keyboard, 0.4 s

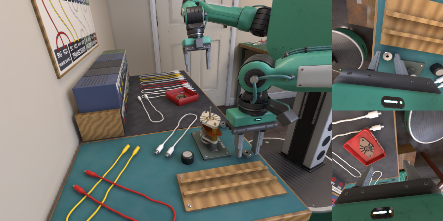R 123 221 818, 5 96 -26, 99 -1 15, 80. L 190 338 400, 1 100 -1, -99 1 -15, 36. Base. Camera 359, -3 46 89, 100 7 0

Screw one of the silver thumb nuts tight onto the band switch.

L> x22
